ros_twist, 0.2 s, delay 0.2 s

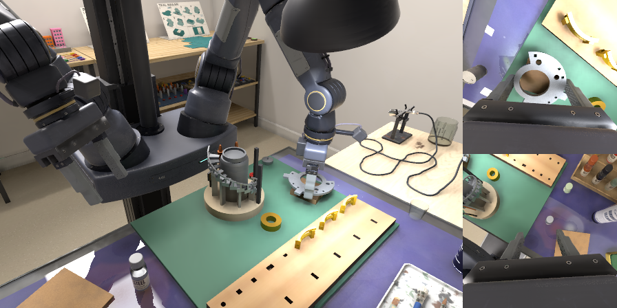R 363 -260 199, 35 25 -91, 57 -82 0, 61. L 457 188 45, 0 0 -100, 51 -86 0, 94. Base. Camera 795 -361 488, -66 56 -51, 65 76 0

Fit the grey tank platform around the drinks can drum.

right_twist: {linear: {x: 0.000, y: 0.000, z: 0.000}, angular: {x: 0.00, y: 0.00, z: 0.00}}
right_gripper: {position: 0.061}
left_twist: {linear: {x: 0.000, y: -0.005, z: 0.055}, angular: {x: 0.01, y: 0.02, z: -0.13}}
left_gripper: {position: 0.088}
cmd_vel: {linear: {x: 0.000, y: 0.000}, angular: {z: 0.00}}
